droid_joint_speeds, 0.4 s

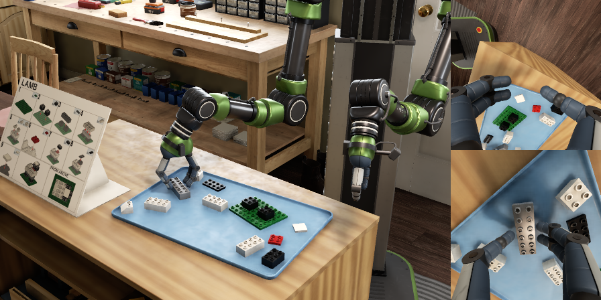R joints 41 2 110 -9 -73 -167, 413 -530 34, -1 0 -100, -58 81 0, 35, tips 0 -27 145, 12 25 147, -12 26 147. L joints -32 23 98 -16 -84 -159, 573 -50 134, 0 0 -100, 99 -12 0, 42, tips 0 30 130, 12 -29 131, -12 -29 131. Torso joints 619. Base. Camera 1806 -136 827, -89 -17 -43, -18 98 -1

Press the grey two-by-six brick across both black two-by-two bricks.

[0.00, 0.00, -0.02, 0.00, 0.02, 0.00, 0.90, 0.000, 0.016, -0.003, 0.000, -0.010, -0.003, 0.000, -0.014, -0.003, 0.00, 0.00, 0.00, 0.00, 0.00, 0.00, 0.67, 0.000, 0.000, 0.000, 0.000, 0.000, 0.000, 0.000, 0.000, 0.000, 0.000, 0.000, 0.000, 0.000]
